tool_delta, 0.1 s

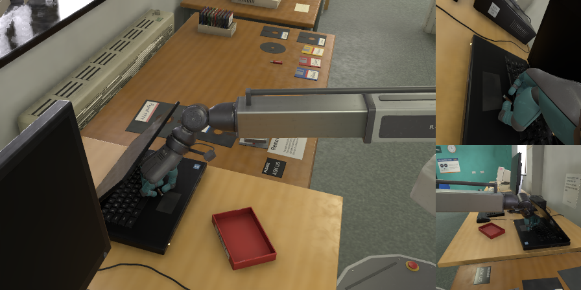R -106 792 823, -5 100 7, -79 0 -61, 3, tips 17 32 104, 18 63 104, 6 37 87, -9 32 78, -18 32 70. Camera 813, 4 60 80, 100 -6 0

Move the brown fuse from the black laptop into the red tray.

R501500501500500500497t500504500i500497500m500499499r500499499l500500500
